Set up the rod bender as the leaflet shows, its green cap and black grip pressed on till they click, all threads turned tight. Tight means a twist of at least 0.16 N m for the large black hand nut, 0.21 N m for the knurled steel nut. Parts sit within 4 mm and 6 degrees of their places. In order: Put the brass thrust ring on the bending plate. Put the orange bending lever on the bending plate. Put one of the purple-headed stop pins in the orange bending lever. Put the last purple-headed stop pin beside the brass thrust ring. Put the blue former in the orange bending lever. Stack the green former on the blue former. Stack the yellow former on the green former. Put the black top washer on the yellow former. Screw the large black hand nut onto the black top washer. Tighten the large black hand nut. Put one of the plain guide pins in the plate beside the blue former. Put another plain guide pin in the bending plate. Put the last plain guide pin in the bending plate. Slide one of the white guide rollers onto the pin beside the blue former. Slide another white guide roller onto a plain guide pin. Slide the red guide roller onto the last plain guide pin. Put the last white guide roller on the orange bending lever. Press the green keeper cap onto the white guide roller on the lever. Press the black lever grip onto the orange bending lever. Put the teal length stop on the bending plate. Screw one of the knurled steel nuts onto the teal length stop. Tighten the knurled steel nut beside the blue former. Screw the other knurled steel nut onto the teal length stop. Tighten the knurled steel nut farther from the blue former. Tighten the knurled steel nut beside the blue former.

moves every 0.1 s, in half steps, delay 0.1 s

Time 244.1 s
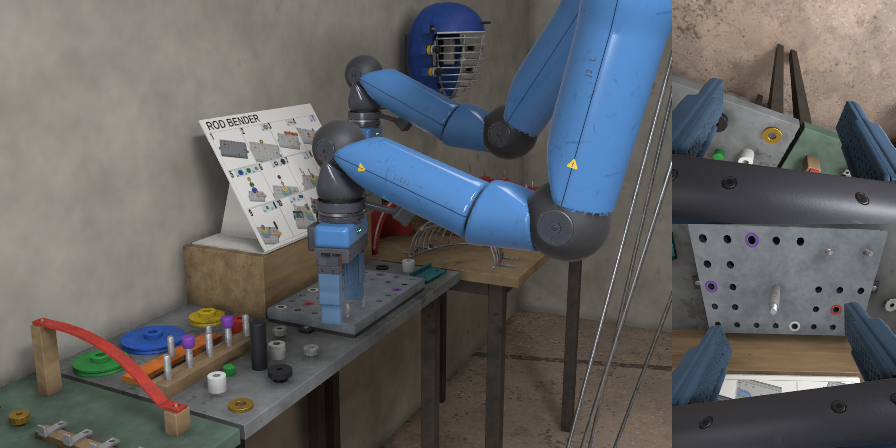C514 R513577629500600500469500405094e575542585 L500595508500600500469500405094e566553465

hold
B501499499
B505496496
B510492492
B514487488
B518483485
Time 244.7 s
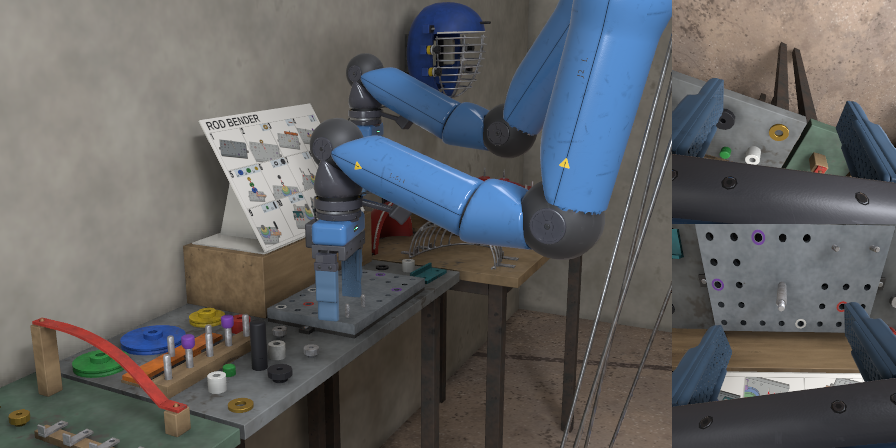C514 R514576635500600500467500406094e575542590 L498595514500600500467500406094e562553470

B523480482
L499500504 B526478478
B528475476
B530473475
B532471473
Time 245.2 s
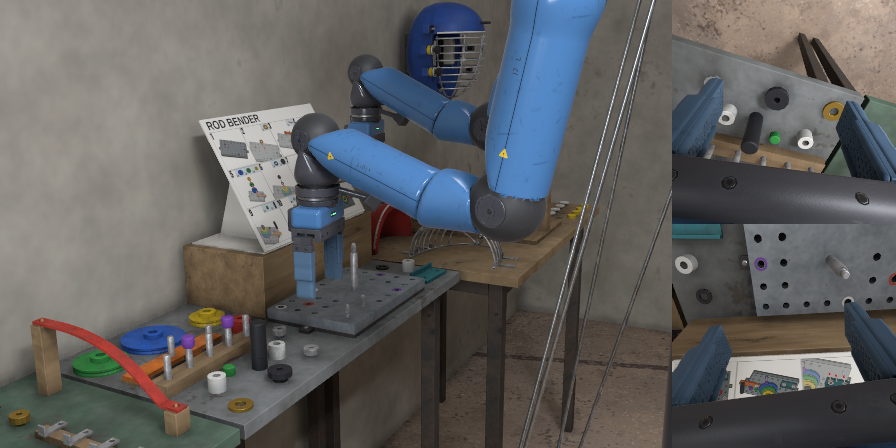C514 R516577661500600500459500409094e573542611 L490595542500600500459500409094e550553492

B533470472
B533470471
B533470472
B532471473
B531473474
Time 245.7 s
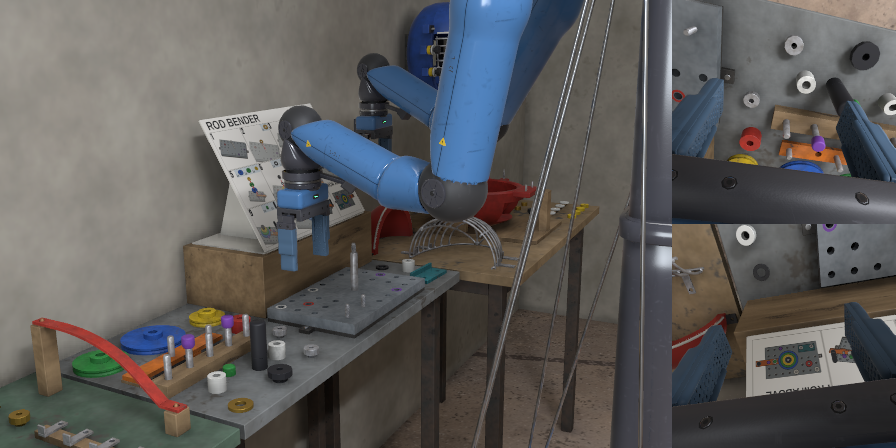C514 R522577694500600500449500414094e573542637 L483595578500600500449500414094e538553522

B528475475
B526477478
B522480481
B519483484
B515487487
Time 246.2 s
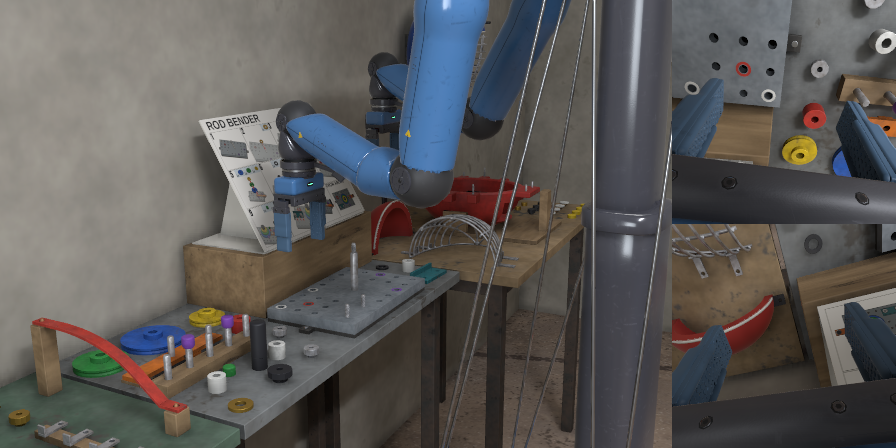C514 R529577717500600500442500418094e576542656 L481596604500600500442500418094e531553544

B511491491
B506495495
hold
hold
hold
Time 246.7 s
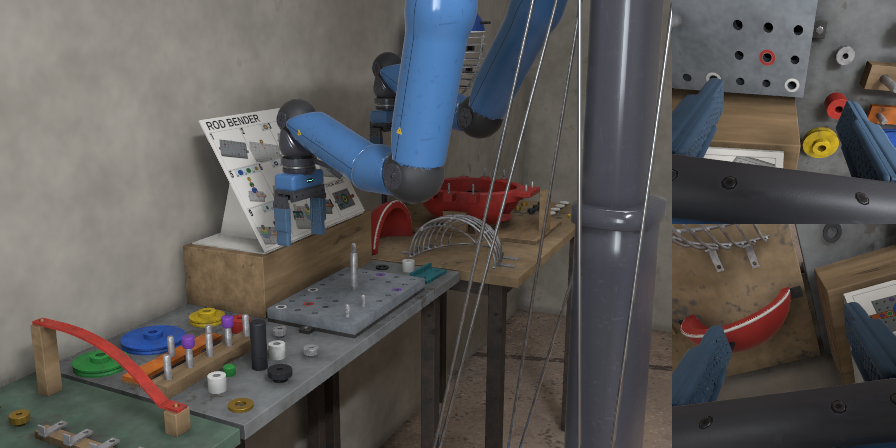C514 R531577721500600500441500420094e576542660 L481595610500600500441500419094e530553549

R501498498
hold
hold
R500510493500498500460 L500504486498498499462
R498518477500496500460 L501508467498498496500
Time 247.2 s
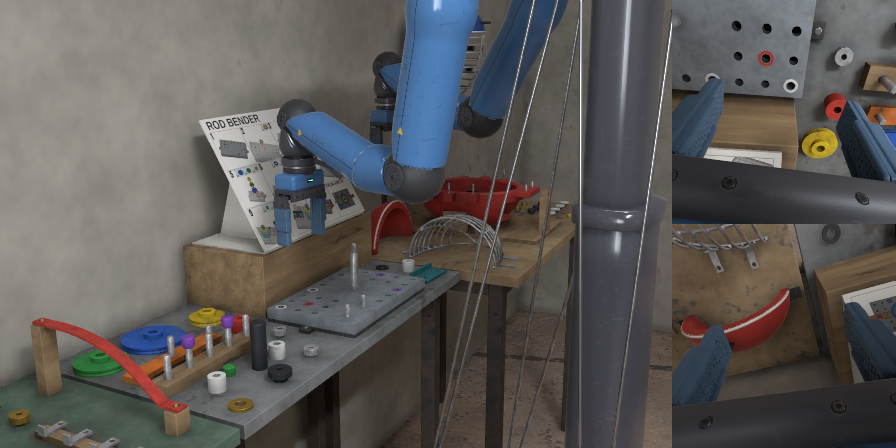C514 R531578721500600500441500419094e577543659 L481596609500600499441500419094e530554548

R498530460500494500460 L501516441496496495500
R498544446500494500500 L501522419496494492500
R497554436500492500500 L499526403494492491500
R497558433502490501464 L497528397494490491500
R497550443500492500500 L495530396492490490500
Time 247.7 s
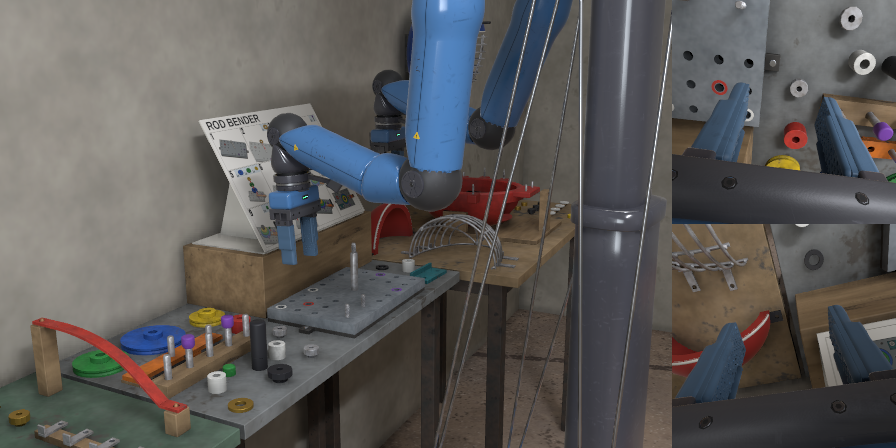C514 R530590706500600500447500415056e582549647 L481602586508600496447501415056e537555538

R498536460500494500500 L494530397492490490500
R499520480 L489530397491490489500
L488530396492490487500
L484530398492488487500
L478530399490486486500
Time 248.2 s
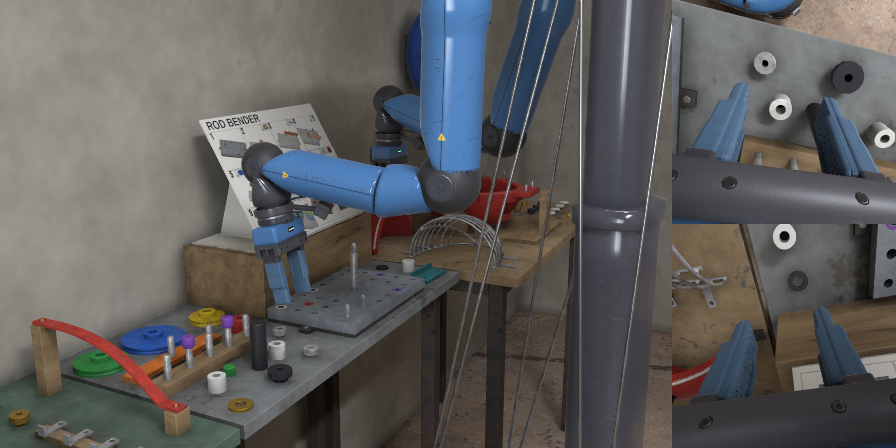C514 R530596700500600501449501414048e585550643 L478611557521597491456501410056e541555536

L471528399489486483500
L467528401491488482500
L461528404493490486500
L454528407494492491500
L455530412494492491500
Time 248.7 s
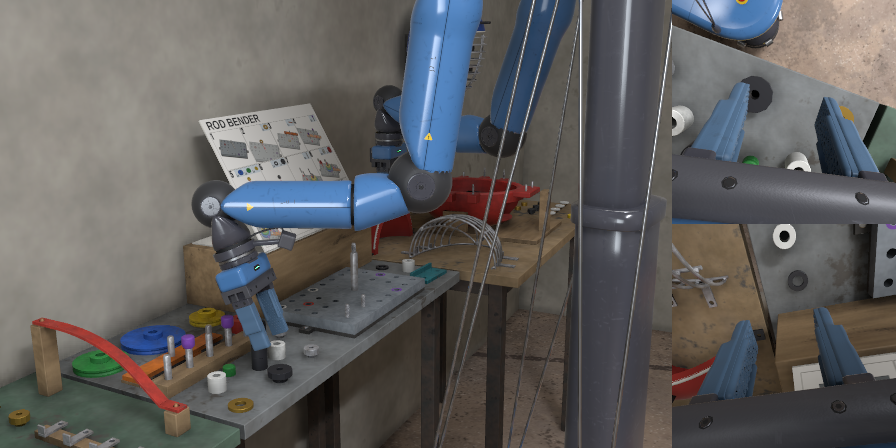C514 R530595700500600500449500414048e584550643 L469619530536593488466501406056e527554536

L461530421493490488500
L473524443493492488500
L483518467496494492500
R500500500 L493510486496496495500
L497502498498498499500
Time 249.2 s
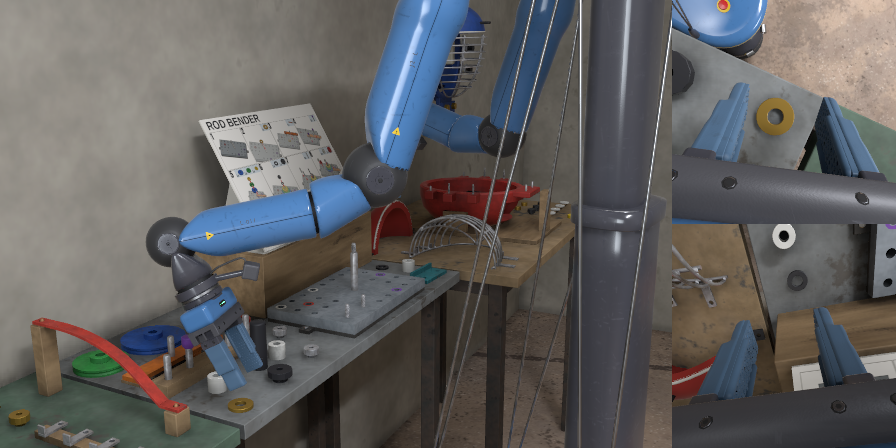C514 R530595700500600500449500414048e584550643 L463625517546588488474500404056e512551533

hold
L500498500
L500500500
L499510502
L498522503
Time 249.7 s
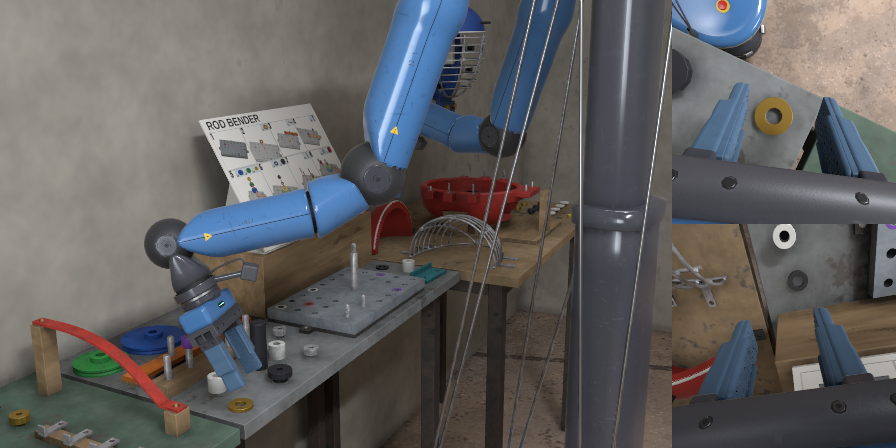C514 R530595700500600500449500414048e584550643 L463626517545588488474500404056e512550533

L497534505
L496542507
L497536505
L499524502
L500512500
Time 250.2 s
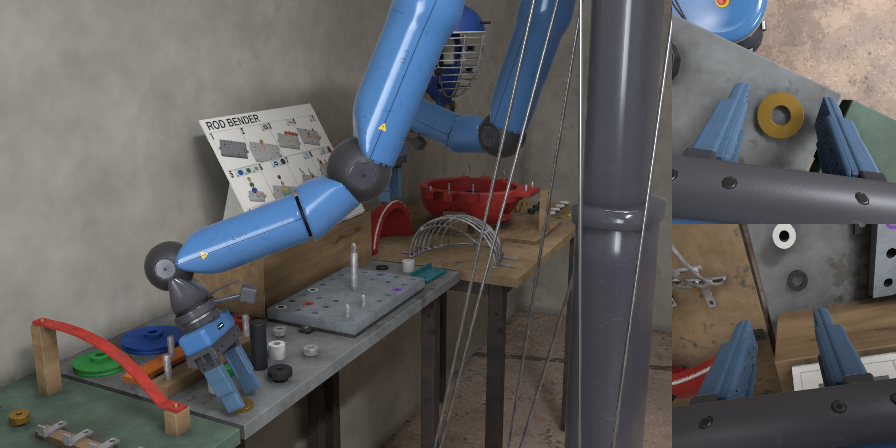C514 R530596700500600500449500414048e584550643 L462635518546588488474500404056e507549533

hold
hold
L502498501500500500460
L500500500500500500460
L500500500500500500460
hold
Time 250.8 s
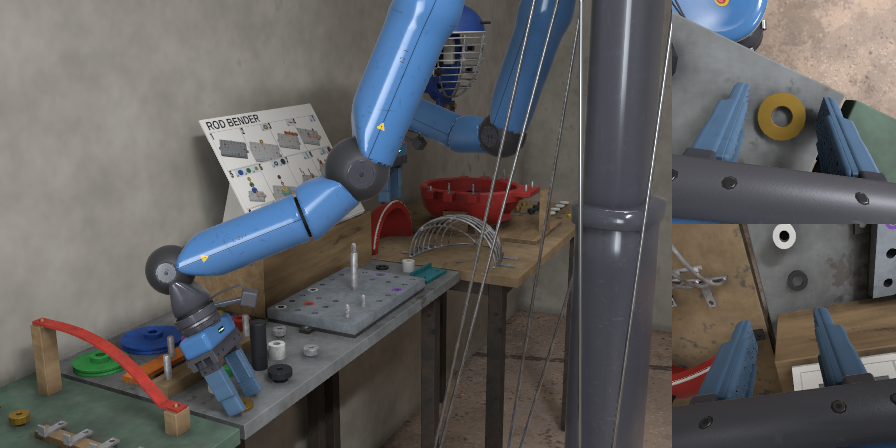C514 R530596700500600500449500414048e584550643 L462636518545588488474500404056e507548533

hold
L500500500500500500460
L500500500500500500490
L500500500500500500490
L500500500500500500490
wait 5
L500484500501498503500
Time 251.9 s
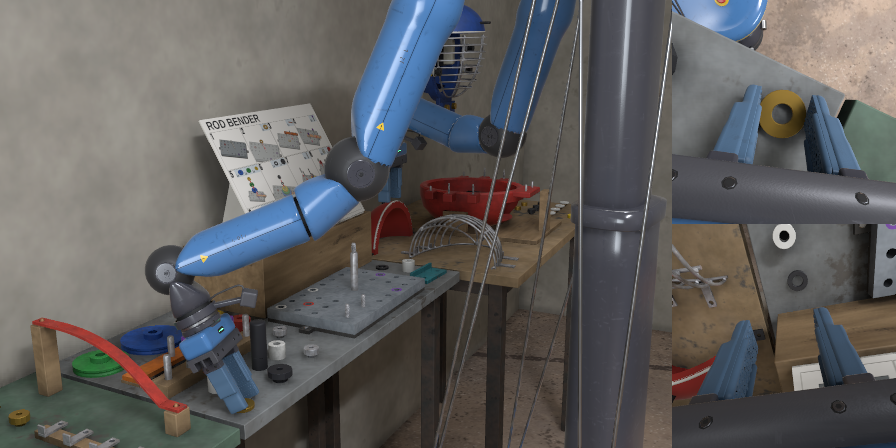C514 R530595700500600500449500414048e584550643 L462636518545588488474500404038e507548533

L501468506503494507500
L508456517503488514500
L517452533504484519500
L529460553504480519500
L540474570503478517500
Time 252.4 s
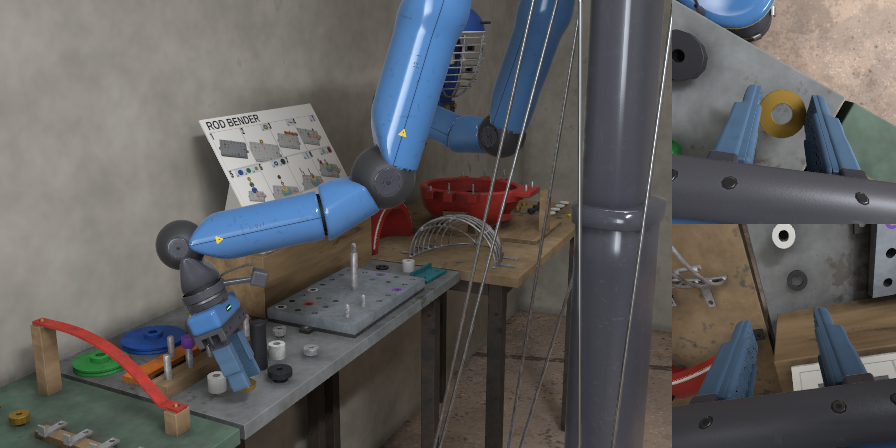C514 R530595700500600500449501414048e584550643 L464626524535594494484500401038e524553535

L548480580502478508500
L553480586502478501500
L555478587501480496500
L557478588502480494500
L557478588502476494500
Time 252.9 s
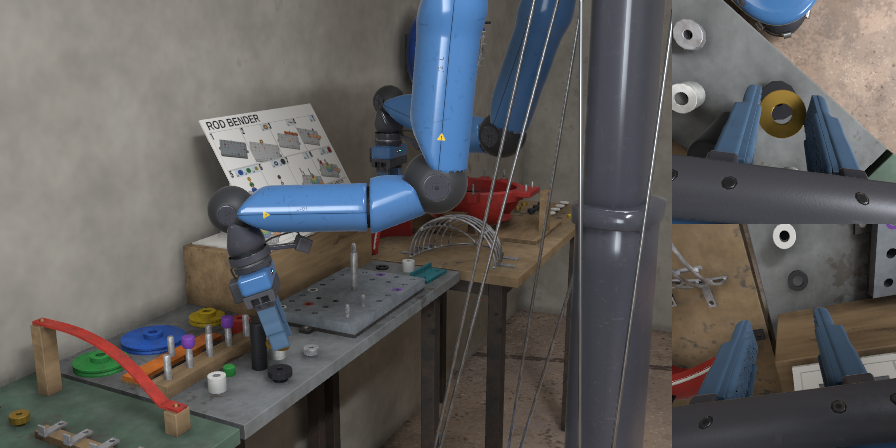C514 R530596700500600500449500414048e584550643 L478620547531595500504499400038e540555536

L554478589503476492500
L550478591503476492500
L545478595502476494500
L541476597503476495500
L538476598504476493500
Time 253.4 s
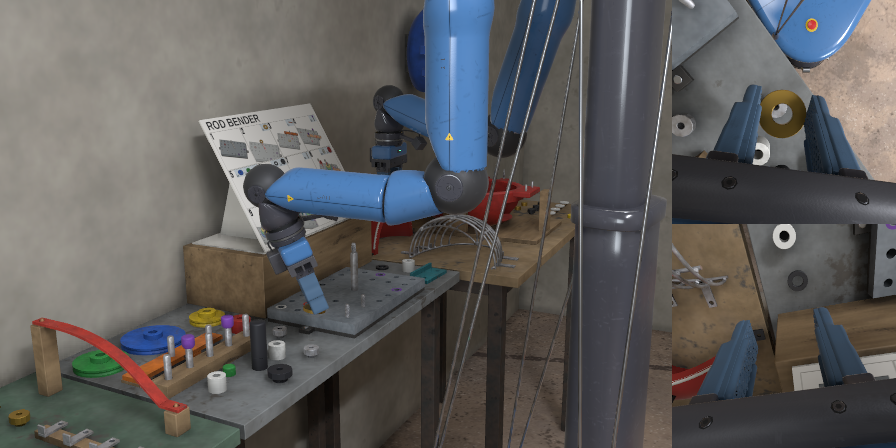C514 R530595700500600500449500414048e584550643 L492613572535593509526499403038e544555534

L534478597504478493500
L530478599503478495500
L528476603503478495500
L525476603503478495500
L522478604503482495500
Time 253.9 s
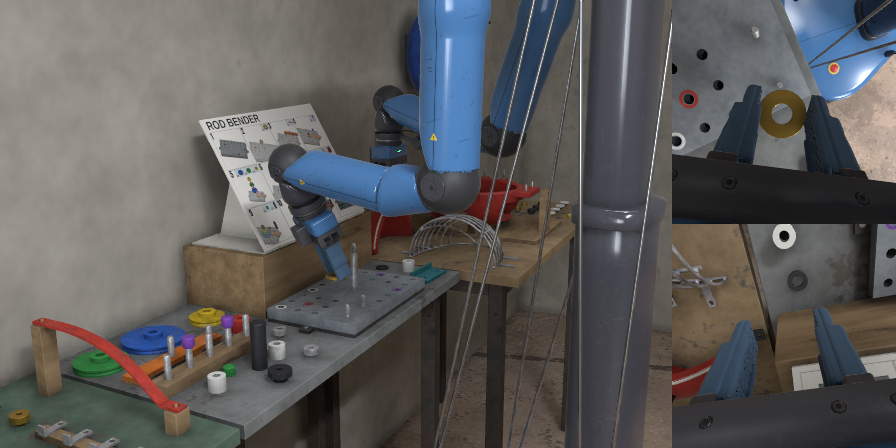C514 R530595700500600501449501414048e584550643 L500607599536591518546500411038e539555537

L521478603503484495500
L521478603502484497500
L521480603504484498500
L518484596505480496500
L516488585505476496500
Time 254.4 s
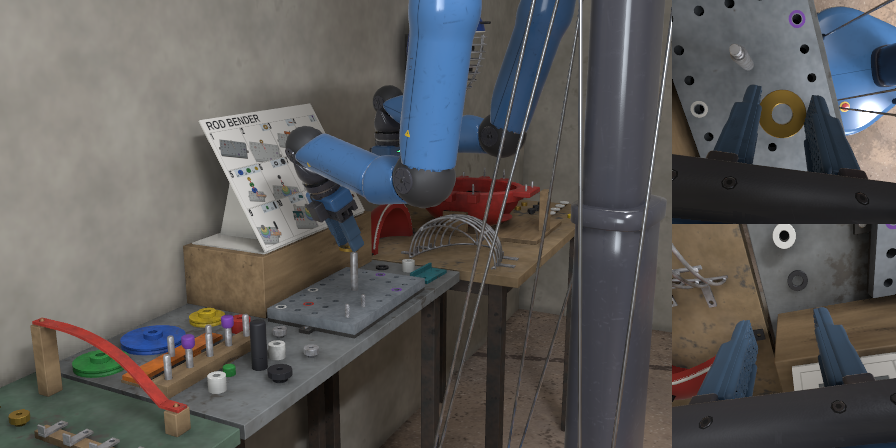C514 R530596700500600500449500414048e584550643 L506601627535590526559500419038e532554548

L510494557504480498500
L503498528502484497500
L501500510
hold
hold
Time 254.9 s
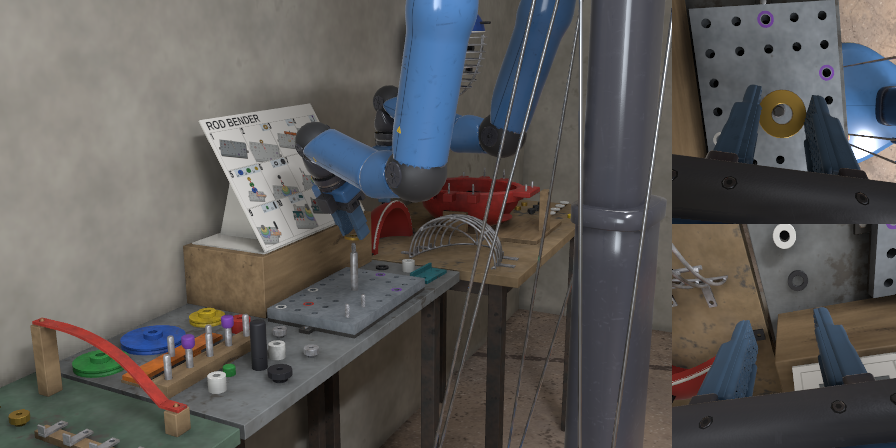C514 R530596700500600500449500414048e584550643 L508601638534588533570500429038e531553551

hold
L499510502
L496522502502500501500
L497528501
L500534500
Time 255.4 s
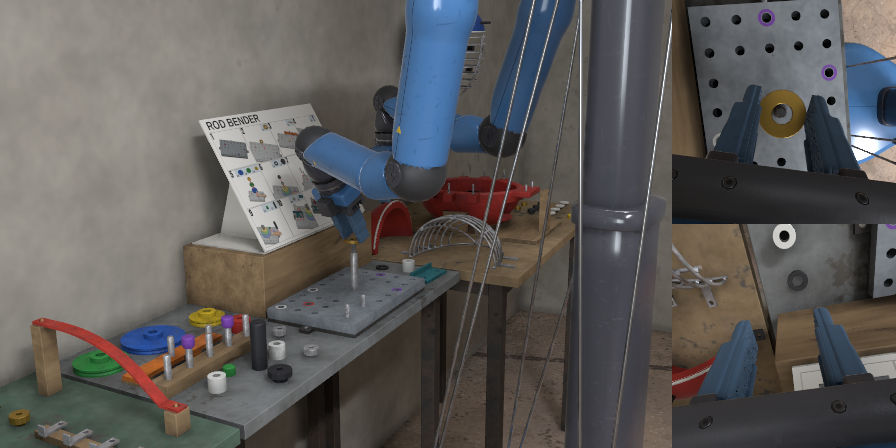C514 R530596700500600500449500414048e584550643 L508604638533588533570500429038e531553551

L500538500
L500540500
L500550500
L500560500
L498562499
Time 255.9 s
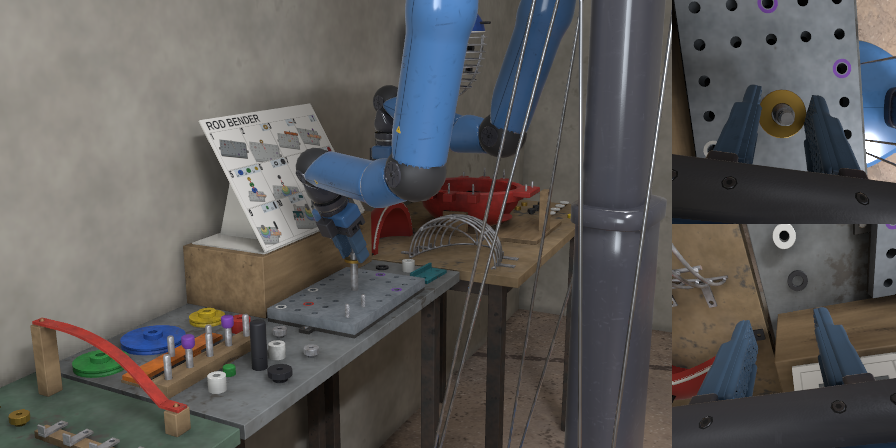C514 R530595700500600500449500414048e584550643 L508617638533588533570500429038e530553552

L498558499
L500544500
L500526500
L500512500
hold
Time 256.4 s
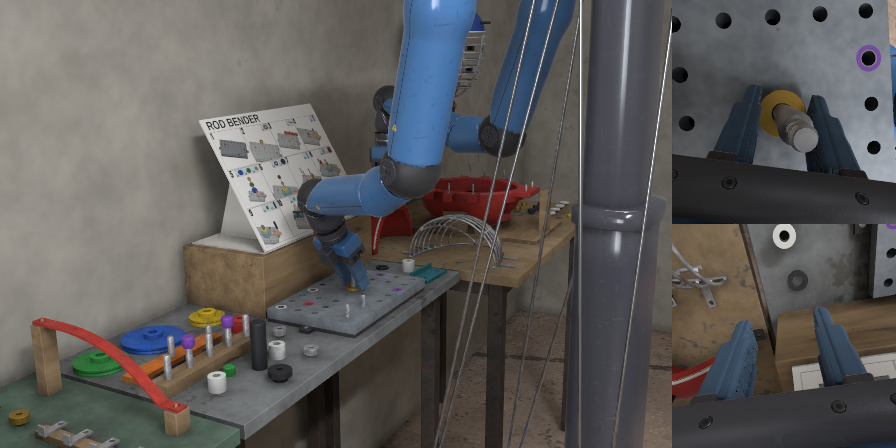C514 R530595700500600500449500414048e584550643 L508629638533588533570501429038e529552554

hold
hold
L498502499500500500513
hold
hold
hold
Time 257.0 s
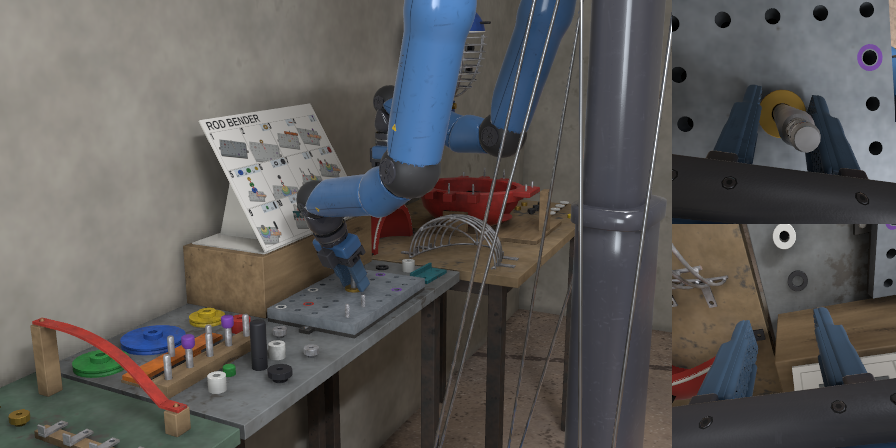C514 R530596700500600500449500414048e584550643 L508629638534588534570501429049e528552554

hold
hold
L503492499
L503478499
L499472497495504504500
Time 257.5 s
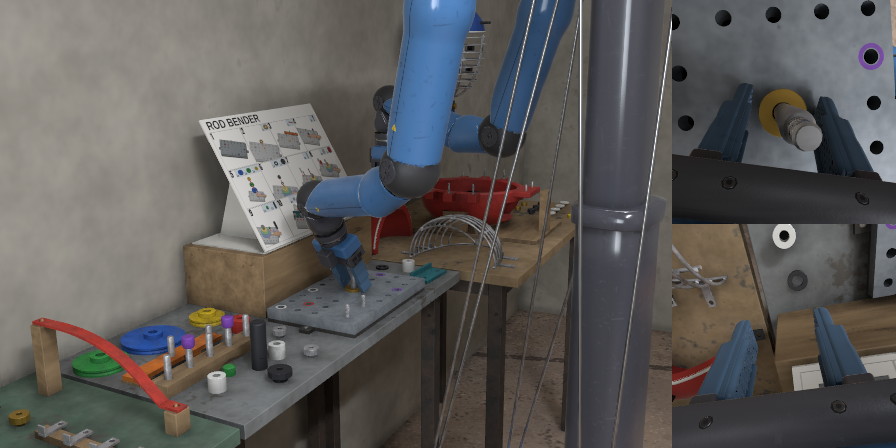C514 R530596700500600500449500414048e584550643 L508628638533588534570501429051e529553553

L496478492492514509500
L489486488488524514500
L482490481486528517500
L473490475488530518500
L463490468488530518500
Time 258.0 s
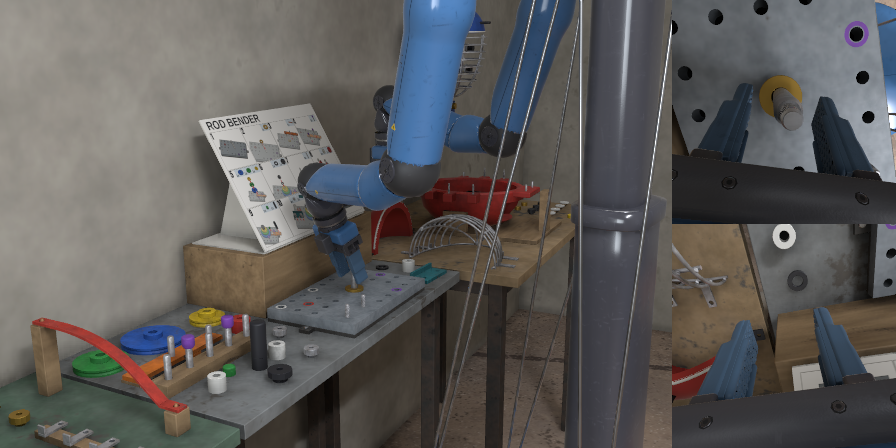C514 R530596700500600500449500414048e584550643 L504623635527594519555501417051e528552556

L459492463489530519500
L461494465491530521500
L463498466490528522500
L463498468492528523500
L464496471494530520500
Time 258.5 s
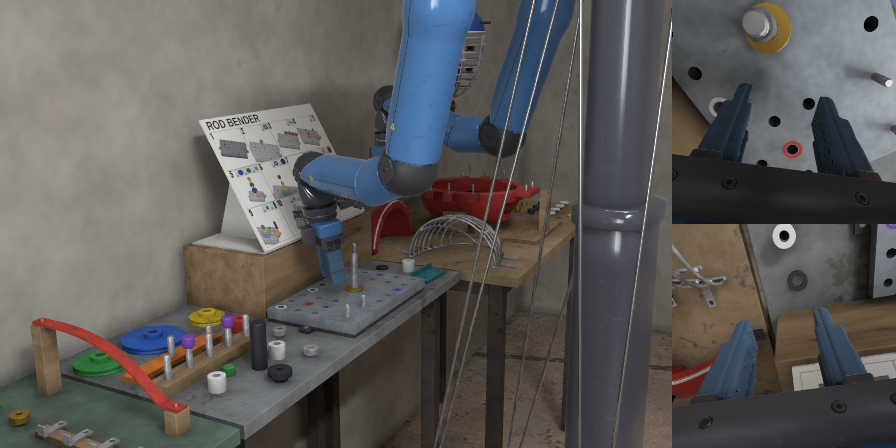C514 R530595700500600500449500414048e584550643 L494621625511599504529501404051e529552555

L464496471495530518500
L463496468498532513500
L461494465501536506500
L458494465501536503500
L458494462500536500500
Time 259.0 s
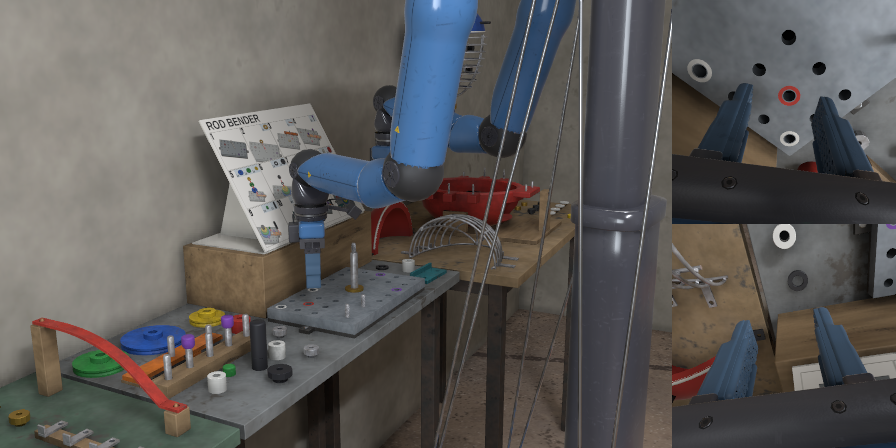C514 R530595700500600500449500414048e584550643 L483620616500600501497501400051e529553551

L458494462498538499500
L459494463499538502500
L461494465499538502500
L461496465500536500500
L460494466500536500500
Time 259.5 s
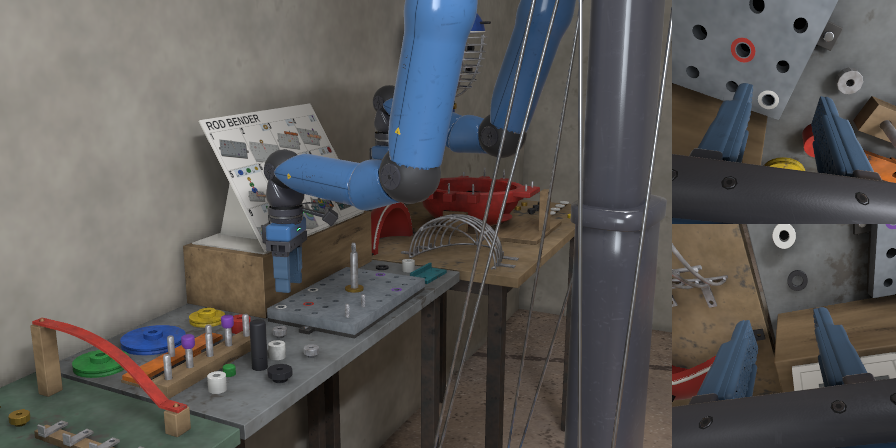C514 R530596700500600500449500414048e584550643 L471619606500600500462500407051e527553549

L460494466500538500500
L458494465499538502500
L459494463499536502500
L461494465500536500500
L460494466500538500500
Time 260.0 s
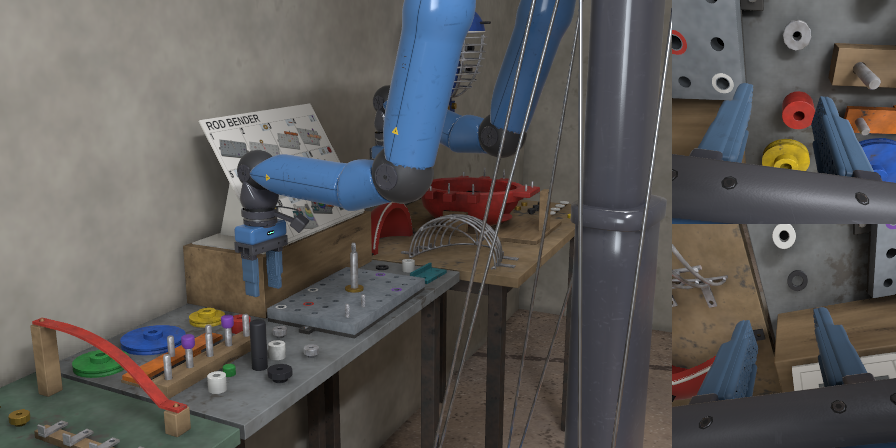C514 R530596700500600500449500414048e584550643 L460617596500600501432501427051e524553548

L458494462499538502500
L452494456499538502500
L447494453500538500500
L444494453500536500500
L449496454499536502500
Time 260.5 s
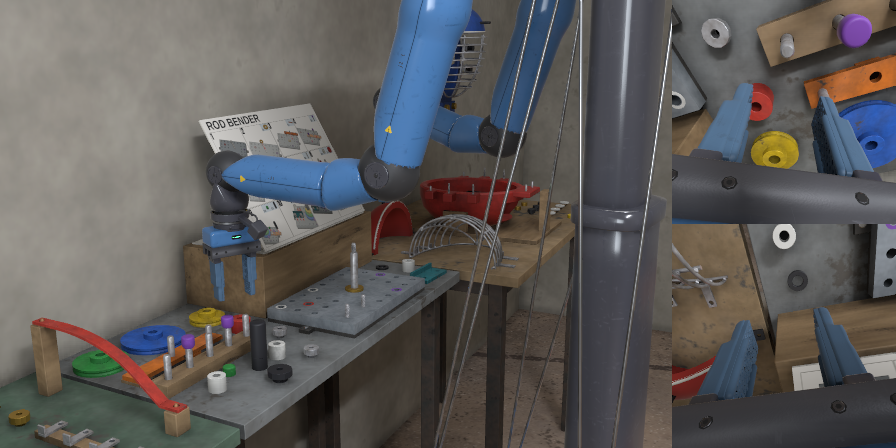C514 R530595700500600500449500414048e584550643 L447616584501600501410501456051e517551547

L451498458499538502500
L456502461500538500500
L460502466500536500500
L465504470499536502500
L468506472499538502500
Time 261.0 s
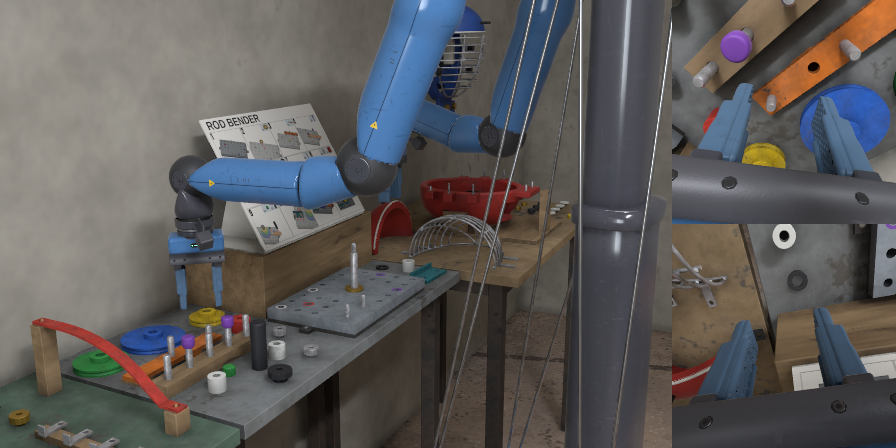C514 R530595700500600500449500414048e584550643 L434616573500600501400501490051e509549547

L473508475499538502500
L476508479500536500500
L481512482500536500500
L483514486499538502500
L489516488499536502500
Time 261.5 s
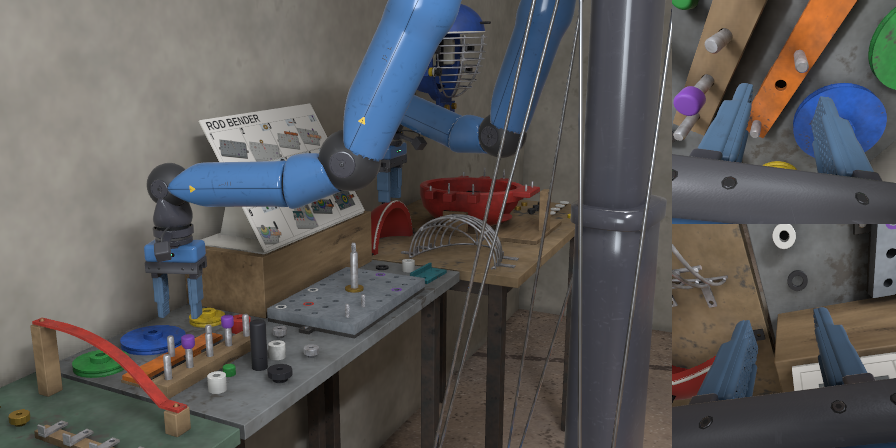C514 R530595700500600500449500414048e584550643 L427619567500600500404500526051e503546546

L493514493500532500500
L497512498500526500500
L498510499500520500500
L500506500500512500500
hold
